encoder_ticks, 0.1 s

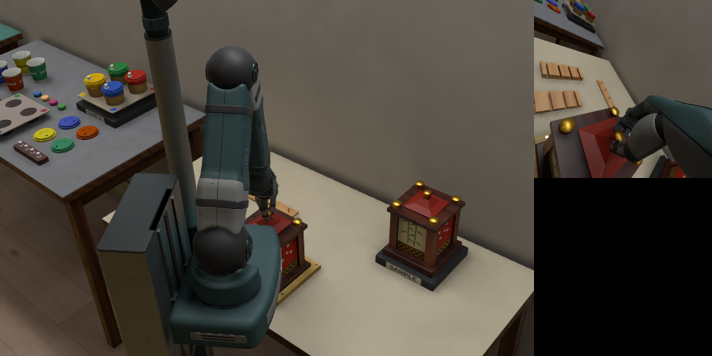R joints -86 27 141 -26 0, 71 420 220, 0 3 -100, 7 100 3, 13, tips 15 32 124, 24 60 126, 6 60 125. Torso joints 753. Base. Camera 352 -967 1361, -16 79 -59, 99 15 -7
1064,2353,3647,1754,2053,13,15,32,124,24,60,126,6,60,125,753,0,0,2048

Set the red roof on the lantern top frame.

1065,2367,3647,1739,2051,0,16,42,121,23,55,124,6,56,124,753,0,0,2048
